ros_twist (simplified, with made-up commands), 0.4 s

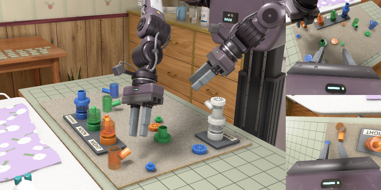R 710 46 949, 47 28 -84, -1 -95 -32, 28. L 469 51 1026, 47 -53 -70, -75 -66 0, 58. Base. Camera 1348 631 1371, -70 -62 -35, -67 74 1

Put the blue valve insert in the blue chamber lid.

right_twist: {linear: {x: 0.022, y: 0.099, z: -0.034}, angular: {x: -0.45, y: -0.50, z: 0.94}}
right_gripper: {position: 0.028}
left_twist: {linear: {x: 0.000, y: 0.001, z: 0.000}, angular: {x: 0.00, y: 0.00, z: 0.00}}
left_gripper: {position: 0.058}
cmd_vel: {linear: {x: 0.000, y: 0.000}, angular: {z: 0.000}}
